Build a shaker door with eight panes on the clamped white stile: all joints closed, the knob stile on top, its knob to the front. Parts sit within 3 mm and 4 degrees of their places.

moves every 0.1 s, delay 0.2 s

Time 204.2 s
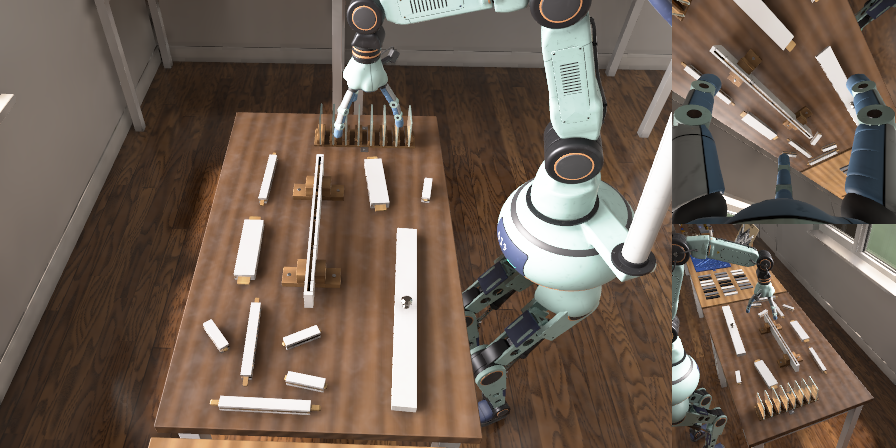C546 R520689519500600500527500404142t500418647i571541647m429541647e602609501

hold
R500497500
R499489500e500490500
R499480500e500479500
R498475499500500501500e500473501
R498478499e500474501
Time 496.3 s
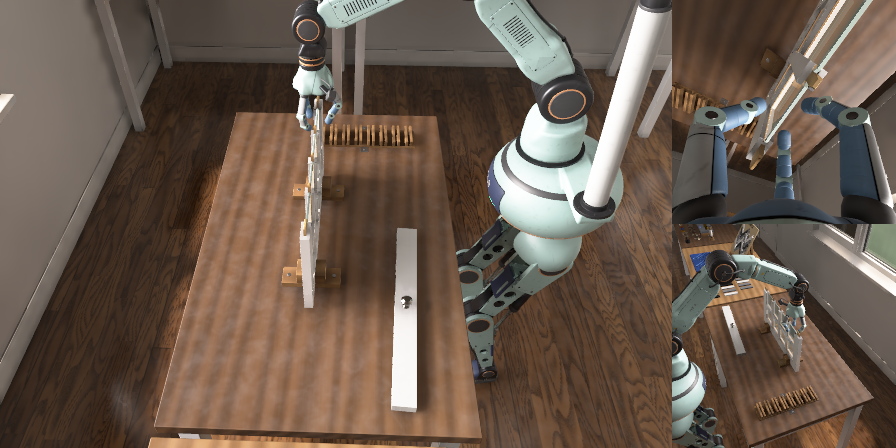C546 R490707543502600497400502501046t500469646i526516646m473515647e570614541

R509473485502505502500
R518479471502503501500
R525486458502500499500
R528495451501496496500
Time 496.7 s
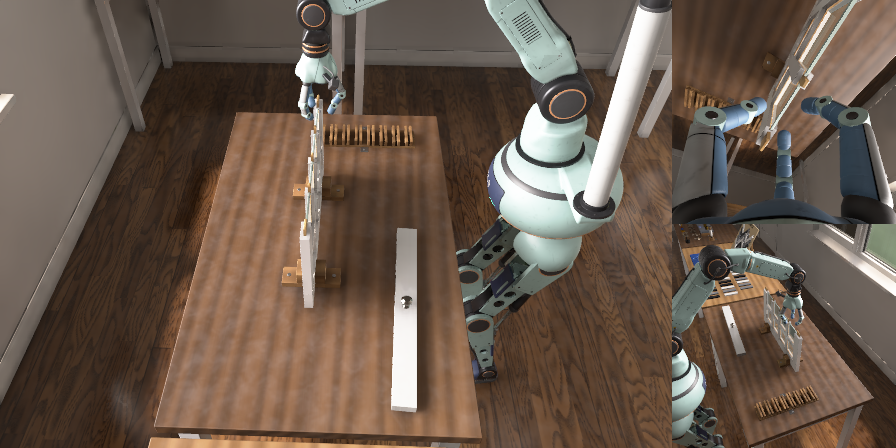C546 R496696534500600500400500505046t500469646i526516646m473515647e577608538

R528503450501493495500
R526511449500490495500
R525515450500489496500
R525519450500487496500
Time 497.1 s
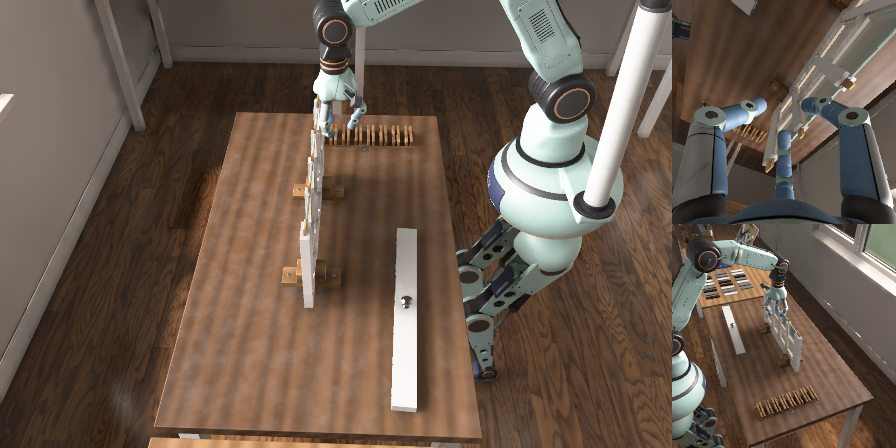C546 R507697515505600502400505496046t500469646i527516646m473515647e583605530

R525521451499486496500
R524524452499486497500
R523526452499485498500
R523527453498485499500
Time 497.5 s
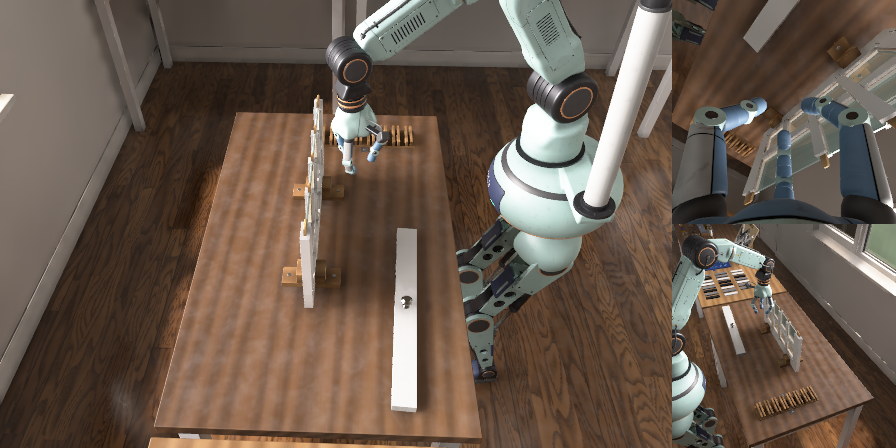C546 R519706494510599504404510475046t500469646i527516646m473515647e584606522

R523527454498485499500
R523528455498484500500
R522529455498484501500
R523531455497484502500
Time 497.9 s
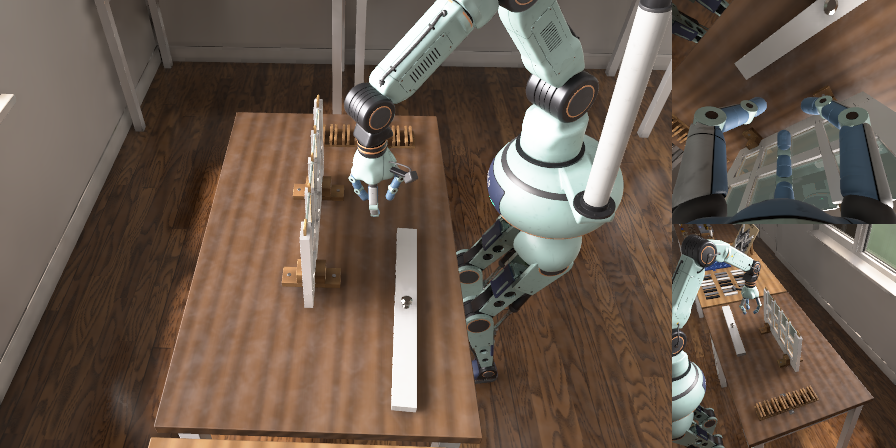C546 R530720471509599504414510451046t500469646i527516646m473515647e583609511

R523533456497483502500
R522534459497483503500
R520535462496483504500
R516535470497484504500
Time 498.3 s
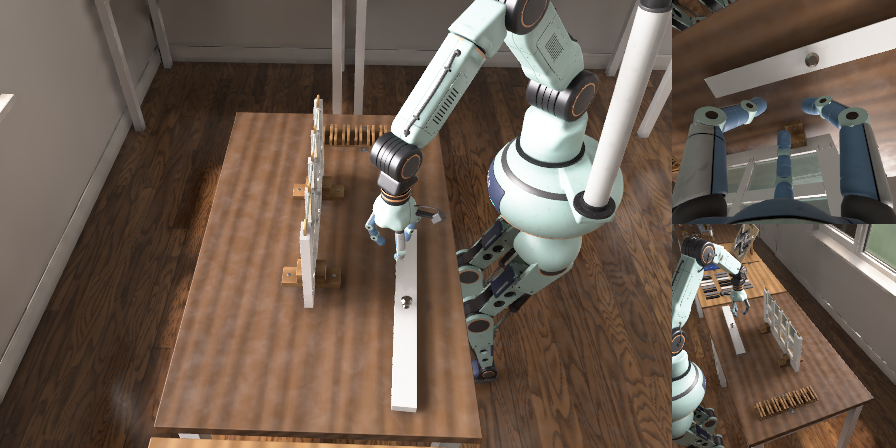C546 R539733455505600503427506432046t500469646i527516646m473515647e582615499

R512533479498486504500
R507527488498490503500
R503518495
R500509499499499500500
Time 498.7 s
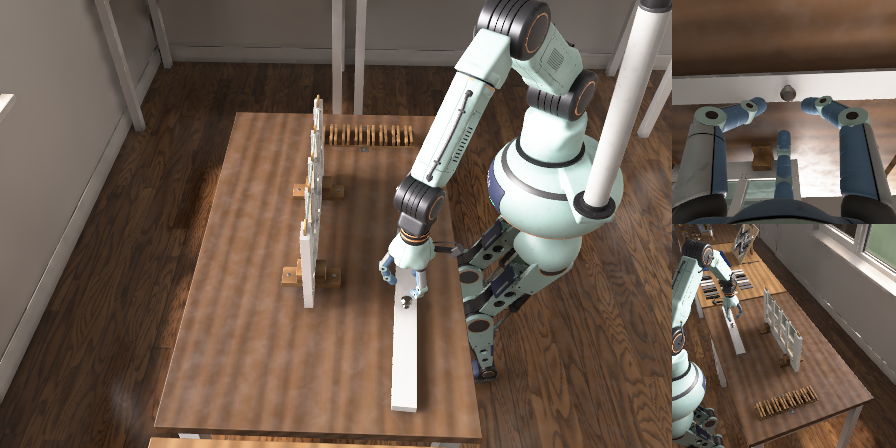C546 R544746445499600501442500419046t500469646i527516646m473515647e582621490

hold
R500500500
hold
R500500500
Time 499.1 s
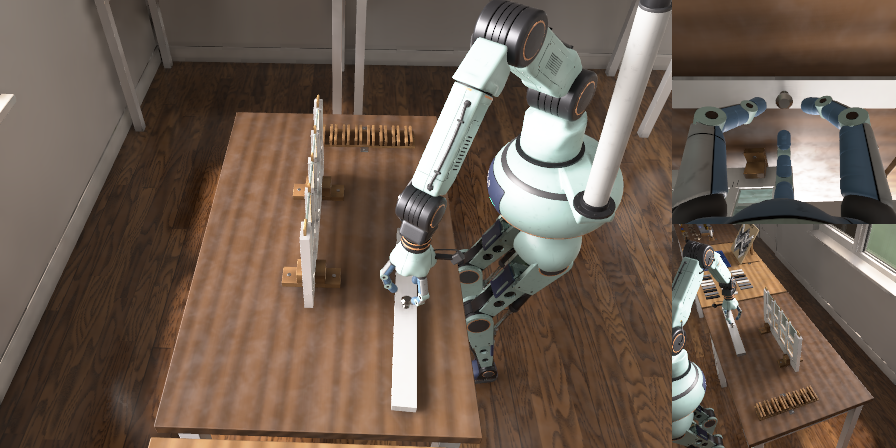C546 R544749444499600500443500418046t500469646i527516646m473515647e581623490

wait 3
R499509500
R499519500500499501500
R499523501
R499522500499500500500
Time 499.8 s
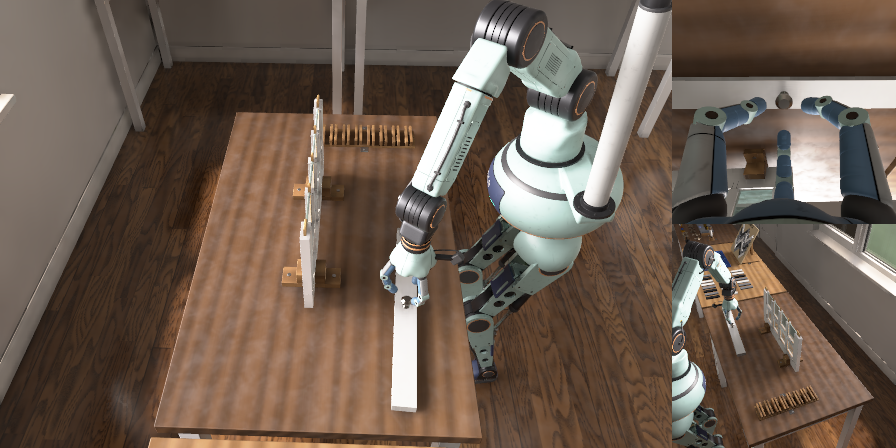C546 R544752444499600500443499418046t500469646i527516646m473515647e580625488

R500518500
R500512500500500500500
R500507500
hold
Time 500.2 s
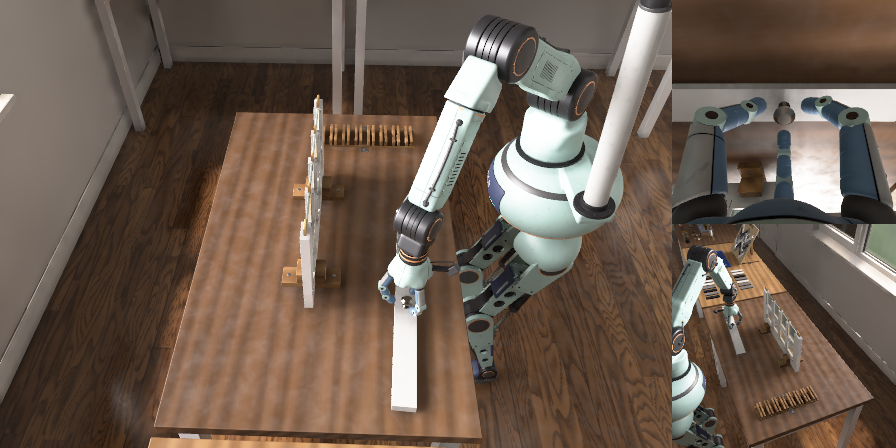C546 R544760444499600499443499418046t500469646i527516646m473515647e577630486

hold
hold
Rt500511500i490494500m511494500
hold
Rt500512500i490494500m511494500
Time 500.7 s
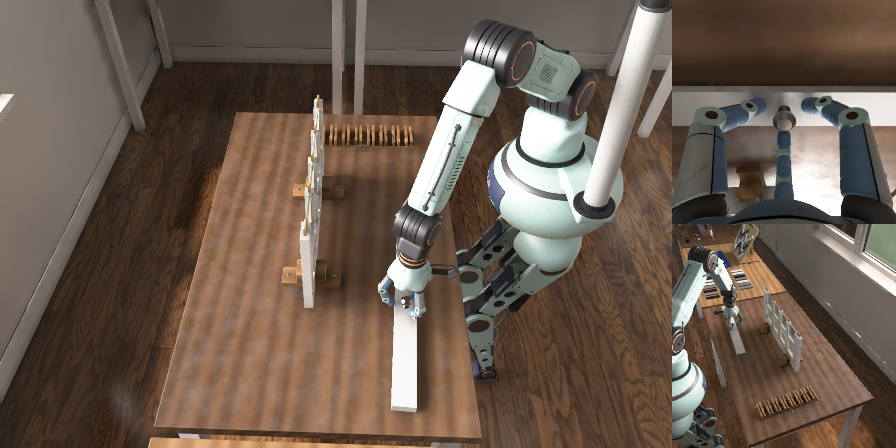C546 R544761444499600499443499418045t500469646i526515646m474515647e577630485

Rm502498499
Rt500506498i492495497m509495496
Rt500504500i496498500m505497500
Rt500504501i497498501m503498501
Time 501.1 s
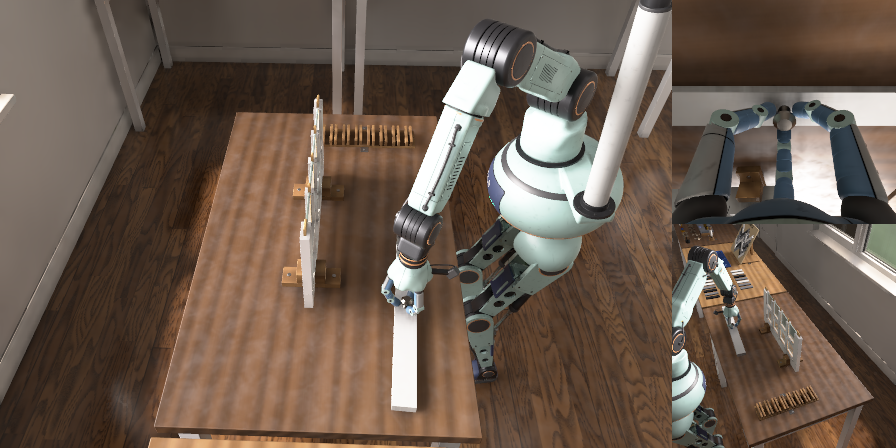C546 R544761444499600499443499418018t500483646i515509646m485509646e577630485

Rt500502499i497498498m501499499
Rt500510494i486492491m512493492
Rt500516490i479488485m519489486
R500499500t500513493i483490489m516491490
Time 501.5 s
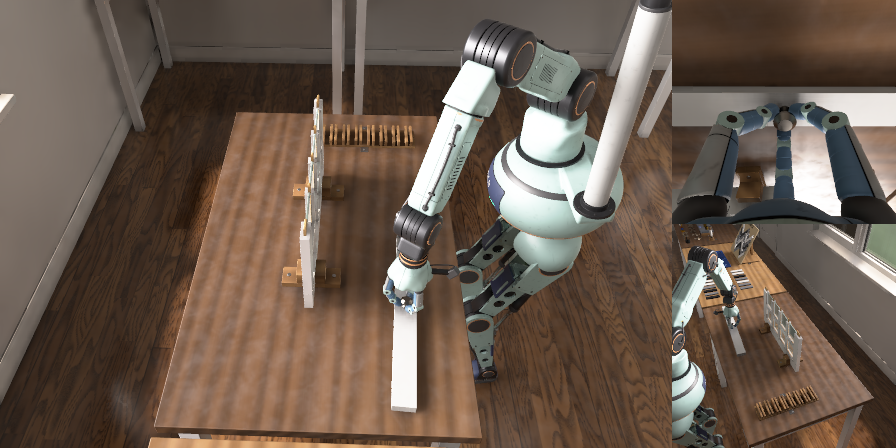C546 R544761444499600499443499418010t500486645i511507645m490506645e577630485

Rt500512493i483490488m516492489
Rt500512493m517492489
hold
Ri482490487m517492488
R500498500
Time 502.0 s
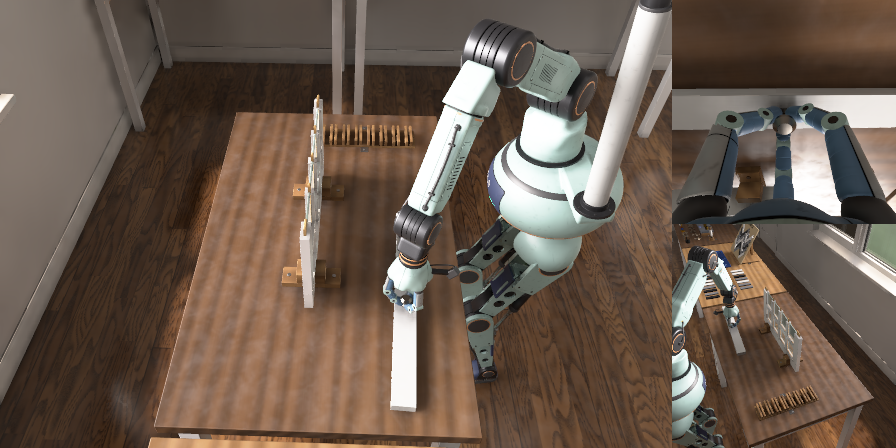C546 R544761444499600499443499418005t500489644i509505644m491504644e577630486

R500495500t500512493
R500490500m518492488
R500485500t500513493i481489487
R500479500
R500476500i480489485m519491487
